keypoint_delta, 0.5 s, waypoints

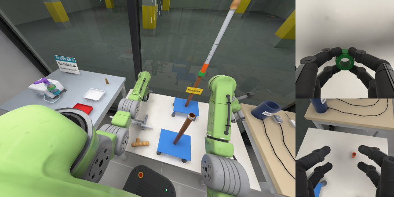R 461 451 291, 67 75 -5, -7 0 -100, 51, tips 19 -34 147, 18 33 147, -18 34 147, -18 -34 147. L -26 695 603, 0 100 0, -36 0 -93, 11, tips 19 13 146, 18 -13 146, -18 -13 146, -18 14 146. Base. Camera 1460, 0 75 66, 100 0 0

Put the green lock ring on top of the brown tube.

R500501500500500505500499496t500500500i500500500m500500500r500500500 L500495500505501509497501490t499493498i500511496m500509497r500489496 B500500500
